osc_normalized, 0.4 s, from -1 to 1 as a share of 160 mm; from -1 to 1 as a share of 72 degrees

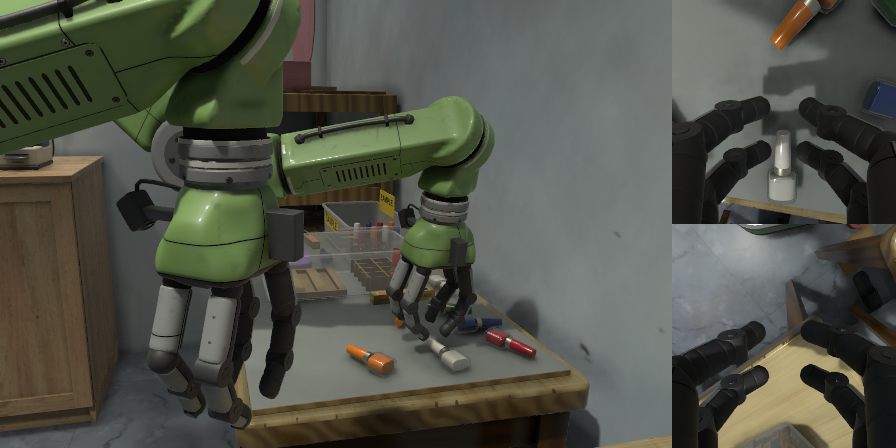R 389 -58 134, -1 0 -100, 17 99 0, 24, tips 18 -20 147, 18 20 147, -18 20 146, -18 -20 146. L 511 298 45, -8 9 -99, 81 59 -1, 19, tips 18 17 146, 18 -18 146, -18 -17 146, -18 17 146. Base. Camera 533 -370 337, -21 95 -23, 97 22 1

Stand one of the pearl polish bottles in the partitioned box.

[0.000, 0.000, 0.000, 0.000, 0.000, 0.000, 0.61, 0.000, 0.000, 0.000, 0.000, 0.000, 0.000, 0.000, 0.000, 0.000, 0.000, 0.000, 0.000, -0.007, 0.000, -0.105, 0.000, 0.000, 0.000, 0.69, 0.000, 0.000, 0.000, 0.000, 0.000, 0.000, 0.000, 0.000, 0.000, 0.000, 0.000, 0.000, 0.000, 0.000, 0.000]
